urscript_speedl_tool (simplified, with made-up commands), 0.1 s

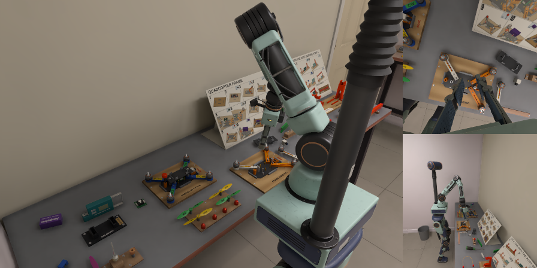R 256 704 1066, -9 98 16, 33 -12 94, 34. Base. Camera 833, -1 53 85, 100 1 0

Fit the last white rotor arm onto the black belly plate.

speedl(in_tool([-0.174, 0.207, 0.007, -0.20, -0.05, 0.76]), a=5)
rq_move(192)
set_base([0.000, 0.000, 0.00])
